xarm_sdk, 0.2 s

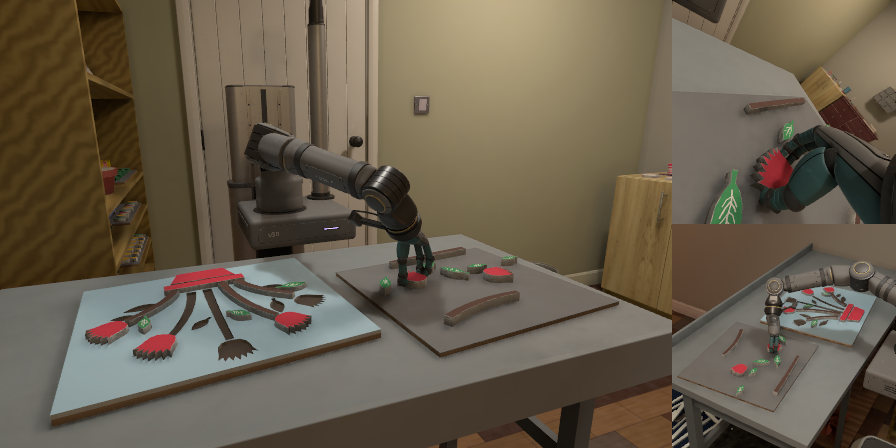R 526 163 26, 0 0 -100, -44 90 0, 42, tips 12 12 105, 18 68 106, 3 67 105. Base. Camera 1211 -233 329, -92 32 -24, 33 94 -2
arm.set_servo_cartesian([526.2, 163.4, 26.0, 180.0, -0.1, -153.9])
arm.set_gripper_position(447)
arm.move_thumb(12.3, 12.2, 104.8)
arm.move_index(17.8, 67.5, 105.6)
arm.move_middle(3.4, 66.9, 105.2)
base.move(0.0, 0.0, 0.0)

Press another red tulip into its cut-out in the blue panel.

arm.set_servo_cartesian([525.9, 160.9, 47.4, 180.0, -0.1, -156.9])
arm.set_gripper_position(402)
arm.move_thumb(12.4, 14.6, 104.7)
arm.move_index(17.8, 64.6, 105.6)
arm.move_middle(3.4, 66.0, 105.3)
base.move(0.1, 0.0, 0.0)
